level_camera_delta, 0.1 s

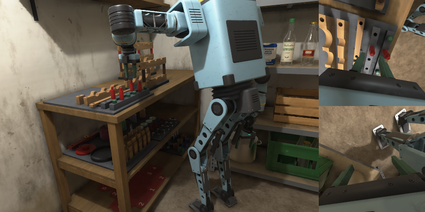R 574 775 1311, -14 99 -3, -95 -15 -28, 110. L -171 200 1161, 0 100 0, 89 0 -46, 41. Base. Camera 1172, -1 32 95, 100 4 0

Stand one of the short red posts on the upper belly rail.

R500500500 L500504501500500500500 B500500500
